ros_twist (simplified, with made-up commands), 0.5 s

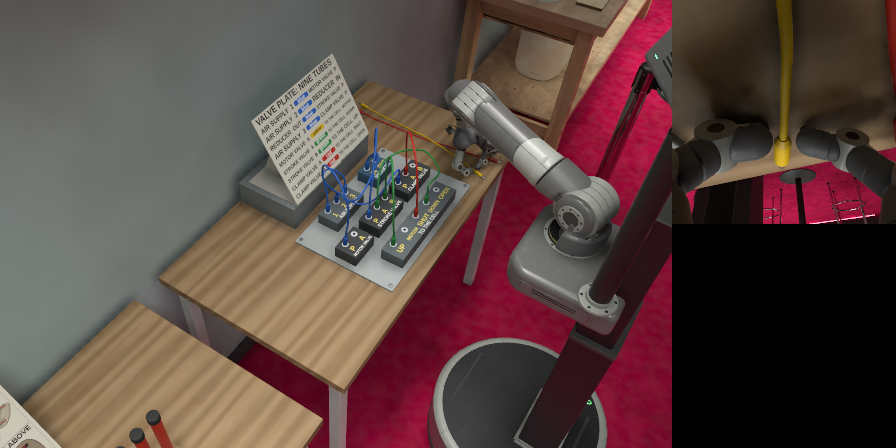R 484 -383 846, -38 6 -92, -34 -94 8, 15, tips 0 -20 157, 30 123 159, 0 19 160, -30 125 157. Base. Camera -70 1207 2344, 39 -55 -74, -81 -59 0

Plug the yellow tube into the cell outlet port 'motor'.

twist: {linear: {x: -0.001, y: 0.000, z: -0.002}, angular: {x: 0.00, y: 0.00, z: 0.00}}
gripper: {position: 0.006}
thumb: {thumb_x: 0.000, thumb_y: 0.010, thumb_z: 0.000}
index: {index_x: 0.000, index_y: 0.000, index_z: 0.000}
middle: {middle_x: 0.000, middle_y: -0.011, middle_z: 0.000}
ring: {ring_x: 0.000, ring_y: 0.000, ring_z: 0.000}
cmd_vel: {linear: {x: 0.000, y: 0.000}, angular: {z: 0.000}}
